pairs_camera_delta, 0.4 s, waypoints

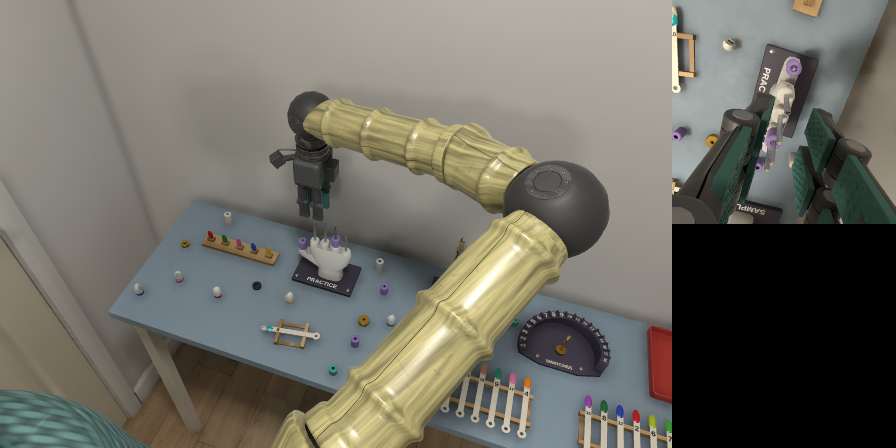R -45 -40 1129, -1 67 74, 34 -70 63, 26. Base. Camera 1824, 0 -68 -74

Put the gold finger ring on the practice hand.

position x=-114 y=-20 z=+23 rotation rx=-0.2 ry=+0.2 rz=-0.1 grip=+9 | base forward=+0 left=+0 turn_left=+0.0
